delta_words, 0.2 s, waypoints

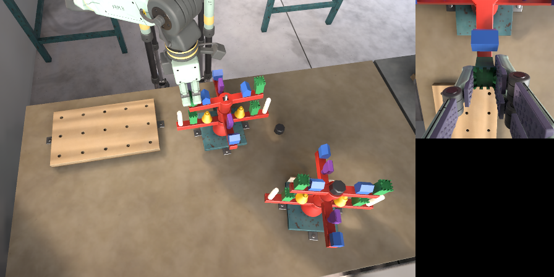R -28 567 412, 7 100 1, 18 -1 -98, 22. Camera 776, 2 89 46, 100 -2 0

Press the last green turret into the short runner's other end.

R right 5 up 6 away 1 tipnear 1 tipleft 4 close 22
